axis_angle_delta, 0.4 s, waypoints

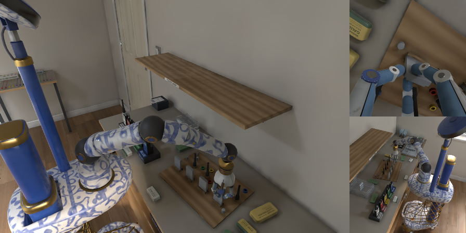R 536 -334 89, 0 0 -100, -14 99 0, 15, tips 0 -15 146, 14 7 148, -14 8 147. Base. Camera 14 -806 915, 43 74 -51, 86 -52 -2

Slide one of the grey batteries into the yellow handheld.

position: 0.0 0.0 0.0; gripper: 0.0; thumb: 0.0 0.9 -0.4; index: -1.3 -0.7 -0.8; middle: 1.4 -0.8 -0.8
base: 0.0 0.0 0.0
